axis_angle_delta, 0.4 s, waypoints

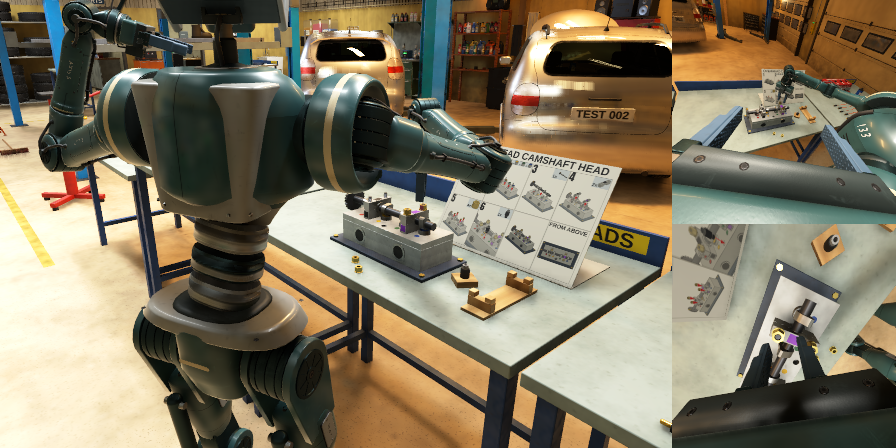R 538 -188 176, 0 0 -100, -98 -19 0, 35. L 239 270 531, 55 -77 -31, -81 -58 0, 110. Base. Camera -661 -530 554, 84 41 -35, 43 -90 -1

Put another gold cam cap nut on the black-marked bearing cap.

right position: -7.6 5.5 -1.6; rotation: -0.01 0.01 1.00 36.5
left position: 0.0 0.0 0.0
